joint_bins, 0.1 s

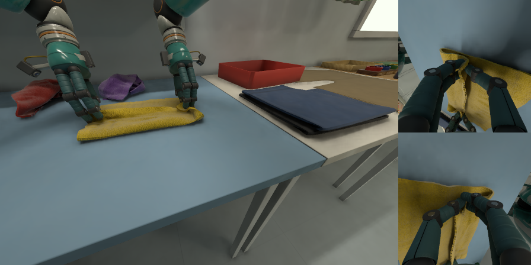R joints 113 34 -107 53 -51 91 22, 525 -119 27, -47 -3 -88, -86 -23 47, 0, tips 0 -7 145, 12 1 145, -12 9 147. L joints 106 38 -91 55 -57 91 37, 530 107 30, -46 -14 -88, 88 -1 -47, 0, tips 0 9 146, 12 -7 148, -12 -7 148. Torso joints 411. Base. Head -20 35. Camera 182 -30 176, 77 -28 -58, -34 -94 0

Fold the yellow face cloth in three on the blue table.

129 131 128 132 127 124 130 0 128 119 130 128 136 130 128 135 130 129 130 128 132 126 124 130 0 128 136 130 128 120 130 128 120 130 128 128 128 128 128 128
